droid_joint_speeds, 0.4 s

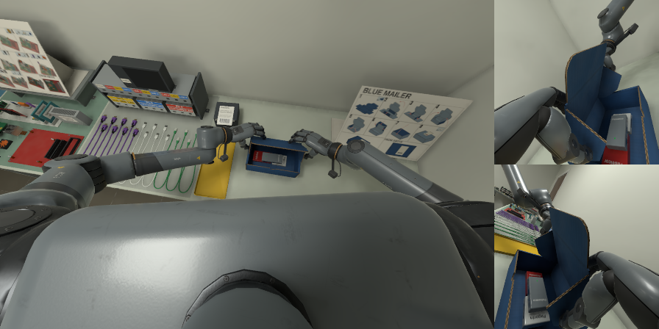R joints -19 63 -19 116 111 -19 -62, 416 -238 935, 24 37 -90, 70 58 42, 69, tips 17 4 124, 28 90 125, 6 89 125, -16 89 121. L joints 34 43 -81 93 -3 4 56, 457 -56 936, 7 -45 -89, -40 80 -44, 63, tips 16 -7 124, 27 -87 125, 6 -86 125, -16 -82 121. Torso joints 841. Base. Head -3 69. Camera 105 -2 1569, 36 -2 -93, -5 -100 0

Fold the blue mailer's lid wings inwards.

[0.49, 0.43, -0.78, 0.08, -0.76, 0.26, 0.79, 0.38, -0.004, 0.011, 0.001, 0.000, -0.011, 0.001, 0.000, -0.007, 0.000, 0.003, -0.015, 0.000, 0.57, -0.01, -0.63, -0.02, 0.07, -0.13, 0.21, 0.35, 0.000, 0.005, 0.000, 0.000, -0.003, 0.000, 0.000, 0.000, 0.000, 0.000, 0.002, 0.000, -0.002, 0.000, 0.000, 0.000, 0.00, 0.00]
